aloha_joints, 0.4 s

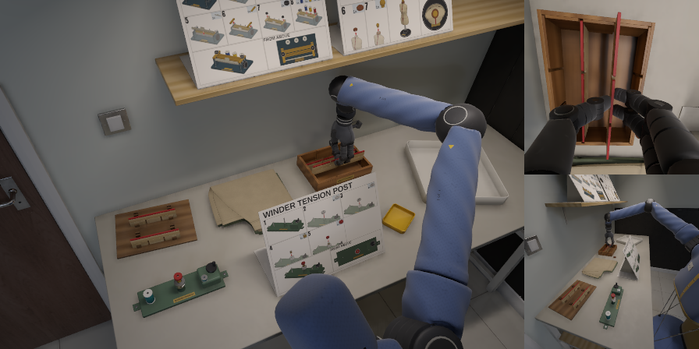R joints 126 41 -143 76 -73 34 -64, 857 -540 92, -6 0 -100, -100 -1 6, 0, tips 0 -10 176, 15 10 178, -15 9 178. Torso joints 502. Base. Camera -87 212 1184, 64 -28 -71, -40 -92 0
[2.202, 0.707, -2.492, 1.321, -1.279, 0.586, -1.118, 0.00, 0.000, -0.010, 0.176, 0.015, 0.010, 0.178, -0.015, 0.009, 0.178, 0.502, 0.000, 0.000, 0.000]

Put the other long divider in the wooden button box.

[2.191, 0.713, -2.489, 1.326, -1.270, 0.575, -1.112, 0.00, 0.000, 0.018, 0.159, 0.015, -0.014, 0.166, -0.015, -0.014, 0.166, 0.502, 0.000, 0.000, 0.000]
